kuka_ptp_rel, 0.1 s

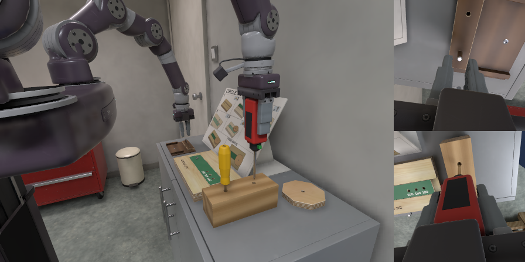R joints -16 35 16 93 0 34 15, 470 -72 1033, 1 1 -100, 1 -100 -1, 46. L joints 36 53 42 58 0 27 -126, 421 449 862, 1 0 -100, -100 0 -1, 20. Torso joints 837. Base. Camera 192 -465 1183, 29 90 -32, 94 -32 -7

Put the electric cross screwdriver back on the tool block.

R: PTP_REL {A1 0.02, A2 0.53, A3 0.24, A4 -0.19, A5 0.00, A6 -0.56, A7 -0.03}
R: GRIP(36.3)
L: PTP_REL {A1 0.12, A2 1.39, A3 -0.35, A4 -0.92, A5 0.01, A6 -0.03, A7 -0.15}
L: GRIP(23.9)
